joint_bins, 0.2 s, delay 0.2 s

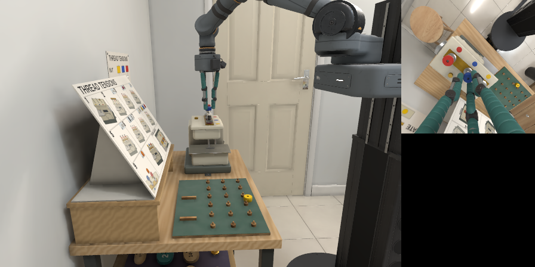R joints -41 84 53 73 -162 -64 68, 511 -210 243, 0 1 -100, -100 8 0, 24. Torso joints 864. Base. Camera 561 832 413, -2 -96 -26, -100 2 -2

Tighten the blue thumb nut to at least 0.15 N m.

125 131 132 125 127 129 213 29 132 128 128 128
